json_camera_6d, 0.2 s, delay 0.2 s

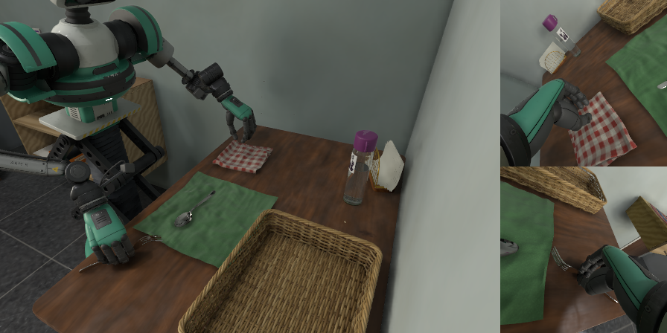R -299 212 731, 11 79 60, 56 45 -69, 0, tips 16 41 122, 21 52 124, 4 51 123, -12 50 121, -28 52 109. L -35 -97 1005, 2 83 56, -89 -24 40, 16, tips 15 -31 124, 21 -63 126, 4 -62 125, -13 -63 122, -27 -65 110. Base. Camera 589, -2 -83 -55
{"right": {"position": [-0.299, 0.212, 0.731], "rotation": [0.818, -0.415, 0.398, 0.564, 0.446, -0.695], "gripper": 0.000, "thumb": [0.016, 0.041, 0.122], "index": [0.021, 0.052, 0.124], "middle": [0.004, 0.051, 0.123], "ring": [-0.012, 0.050, 0.121], "little": [-0.028, 0.052, 0.109]}, "left": {"position": [-0.035, -0.097, 1.005], "rotation": [-0.463, 0.501, -0.731, -0.886, -0.242, 0.395], "gripper": 0.016, "thumb": [0.015, -0.031, 0.124], "index": [0.021, -0.063, 0.126], "middle": [0.004, -0.062, 0.125], "ring": [-0.013, -0.063, 0.122], "little": [-0.027, -0.065, 0.110]}, "base": [0.000, 0.000, 0.000]}

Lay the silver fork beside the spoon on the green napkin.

{"right": {"position": [-0.304, 0.213, 0.729], "rotation": [0.819, -0.416, 0.396, 0.563, 0.447, -0.694], "gripper": 0.000, "thumb": [0.015, 0.045, 0.121], "index": [0.021, 0.048, 0.122], "middle": [0.004, 0.050, 0.123], "ring": [-0.012, 0.050, 0.121], "little": [-0.028, 0.052, 0.109]}, "left": {"position": [-0.035, -0.097, 1.005], "rotation": [-0.463, 0.501, -0.731, -0.886, -0.242, 0.395], "gripper": 0.016, "thumb": [0.015, -0.031, 0.124], "index": [0.021, -0.062, 0.125], "middle": [0.004, -0.063, 0.125], "ring": [-0.013, -0.063, 0.122], "little": [-0.027, -0.065, 0.110]}, "base": [0.000, 0.000, 0.000]}
